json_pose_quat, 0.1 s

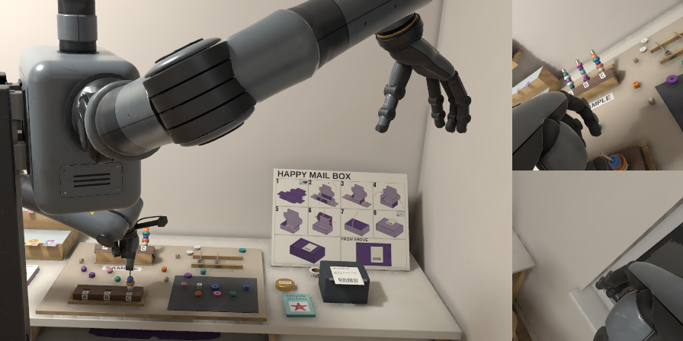R 498 -346 607, 0 0 -100, 100 0 0, 96, tips 17 -13 122, 29 106 123, 6 107 125, -18 107 121. L 201 323 106, 1 -1 -100, -11 -99 0, 14, tips 17 -25 107, 26 -67 109, 6 -44 74, -13 -40 66. Base. Camera -92 -1062 782, 40 87 -28, 91 -40 5
{"right": {"position": [0.498, -0.346, 0.607], "rotation": [0.000, -0.707, -0.707, 0.000], "gripper": 0.096, "thumb": [0.017, -0.013, 0.122], "index": [0.029, 0.106, 0.123], "middle": [0.006, 0.107, 0.125], "ring": [-0.018, 0.107, 0.121]}, "left": {"position": [0.201, 0.323, 0.106], "rotation": [0.002, 0.998, -0.057, 0.006], "gripper": 0.014, "thumb": [0.017, -0.025, 0.107], "index": [0.026, -0.067, 0.109], "middle": [0.006, -0.044, 0.074], "ring": [-0.013, -0.040, 0.066]}, "base": [0.000, 0.000, 0.000]}

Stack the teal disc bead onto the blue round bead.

{"left": {"position": [0.226, 0.335, 0.132], "rotation": [0.002, 0.997, -0.079, 0.006], "gripper": 0.018, "thumb": [0.017, -0.022, 0.108], "index": [0.027, -0.070, 0.109]}}
